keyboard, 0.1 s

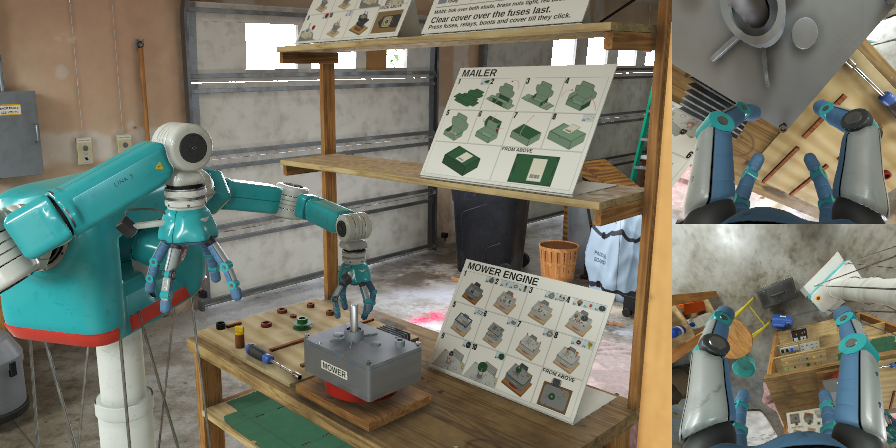R -220 308 981, 1 100 1, 32 -1 95, 126, tips 0 -73 123, 72 0 123, 0 72 123, -72 0 123. L 37 575 1636, 0 100 0, -85 0 -52, 78, tips 0 49 123, 41 0 123, 0 -43 124, -43 0 124. Base. Camera 751, 0 21 98, 100 2 0

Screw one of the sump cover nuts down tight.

L> f1 q11 x17 thumb 0 -2 0 index -3 0 0 middle 0 4 0 ring 4 0 0
